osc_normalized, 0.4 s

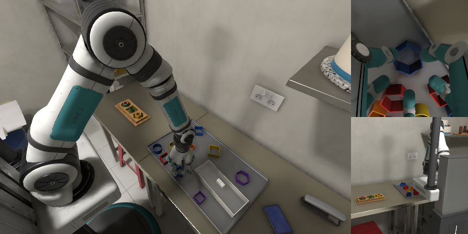R 450 -85 868, 0 1 -100, 2 100 1, 57, tips 0 -37 146, 34 -11 146, 21 29 147, -22 29 146, -35 -12 147. Base. Camera 140 -377 1595, 49 54 -69, 76 -65 3

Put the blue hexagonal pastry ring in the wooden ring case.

[-0.007, -0.005, -0.035, 0.000, 0.000, 0.000, 0.28, 0.000, 0.000, 0.000, 0.000, 0.000, 0.000, 0.000, 0.000, 0.000, 0.000, 0.000, 0.000, 0.000, 0.000, 0.000, 0.000, 0.000, 0.000]
